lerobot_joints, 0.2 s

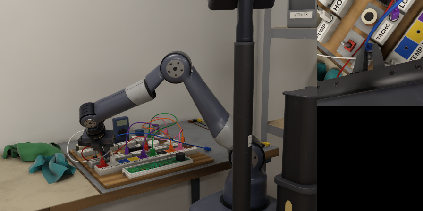R joints -47 42 71 -37 73 107, 503 291 63, 40 -42 -82, -73 -69 -1, 13. Torso joints 424. Base. Camera -724 911 547, 79 -57 -22, -59 -81 -3
{"j1.pos": -47.2, "j2.pos": 42.4, "j3.pos": 70.8, "j4.pos": -36.9, "j5.pos": 73.1, "j6.pos": 107.1, "grip.pos": 12, "t1.pos": 424.3, "forward.pos": 0.0, "left.pos": 0.0, "turn_left.pos": 0.0}

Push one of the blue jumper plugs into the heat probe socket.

{"j1.pos": -47.2, "j2.pos": 43.0, "j3.pos": 71.1, "j4.pos": -37.0, "j5.pos": 72.4, "j6.pos": 107.6, "grip.pos": 0, "t1.pos": 424.1, "forward.pos": 0.0, "left.pos": 0.0, "turn_left.pos": 0.0}
